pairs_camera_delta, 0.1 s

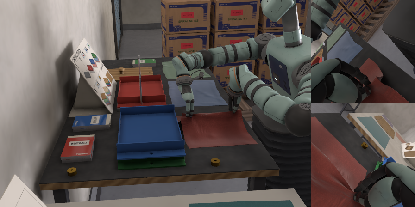R 131 41 1308, 4 92 39, 5 39 -92, 0, tips 14 37 103, 18 47 105, 4 45 103. L 306 32 1315, 3 92 39, 4 39 -92, 0, tips 15 -42 100, 20 -50 105, 4 -46 104. Base. Camera 1444, -3 -92 -39

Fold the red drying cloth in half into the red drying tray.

R: position x=+0 y=-25 z=-11 rotation rx=+0.0 ry=+0.0 rz=-0.1 thumb thumb_x=+3 thumb_y=+26 thumb_z=-15 index index_x=-2 index_y=-21 index_z=-10 middle middle_x=+0 middle_y=-6 middle_z=-3 | L: position x=+0 y=-24 z=-11 rotation rx=+0.1 ry=+0.1 rz=-0.2 thumb thumb_x=+2 thumb_y=-19 thumb_z=-12 index index_x=-4 index_y=+19 index_z=-9 middle middle_x=+0 middle_y=+8 middle_z=-4 | base forward=+0 left=+0 turn_left=+0.0
